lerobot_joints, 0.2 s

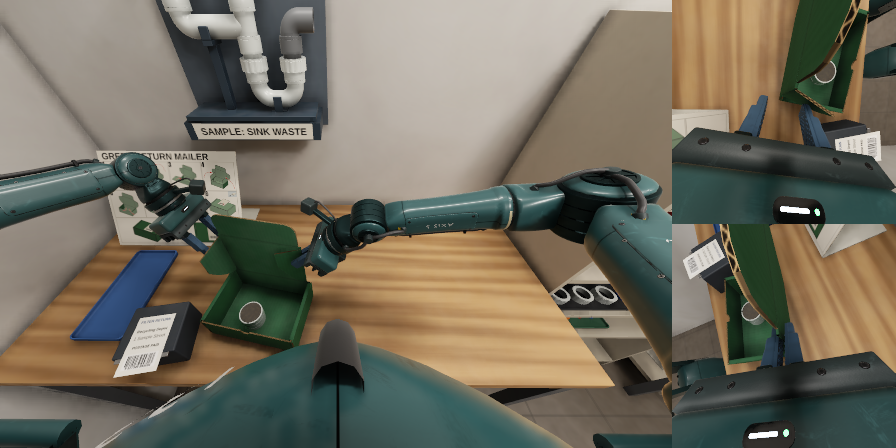R joints 84 25 -104 106 -106 32 7, 412 88 164, 12 68 -72, 98 -18 0, 5. L joints 89 64 -102 91 116 -72 98, 455 292 170, -9 -43 -90, -98 20 0, 45. Torso joints 434. Base. Head 0 45. Camera 109 0 584, 71 0 -71, 1 -100 0
{"right_j1.pos": 83.6, "right_j2.pos": 24.5, "right_j3.pos": -104.1, "right_j4.pos": 106.3, "right_j5.pos": -105.7, "right_j6.pos": 32.0, "right_j7.pos": 7.3, "right_grip.pos": 5, "left_j1.pos": 88.9, "left_j2.pos": 63.6, "left_j3.pos": -101.7, "left_j4.pos": 90.6, "left_j5.pos": 116.2, "left_j6.pos": -71.9, "left_j7.pos": 98.5, "left_grip.pos": 41, "t1.pos": 433.7, "forward.pos": 0.0, "left.pos": 0.0, "turn_left.pos": 0.0, "pan.pos": 0.3, "tilt.pos": 45.0}

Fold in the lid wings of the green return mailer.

{"right_j1.pos": 83.3, "right_j2.pos": 23.8, "right_j3.pos": -104.6, "right_j4.pos": 105.4, "right_j5.pos": -106.5, "right_j6.pos": 32.8, "right_j7.pos": 8.2, "right_grip.pos": 0, "left_j1.pos": 84.5, "left_j2.pos": 64.3, "left_j3.pos": -99.6, "left_j4.pos": 89.5, "left_j5.pos": 124.1, "left_j6.pos": -70.3, "left_j7.pos": 93.3, "left_grip.pos": 28, "t1.pos": 433.1, "forward.pos": -0.1, "left.pos": -0.1, "turn_left.pos": 0.0, "pan.pos": 0.3, "tilt.pos": 45.0}
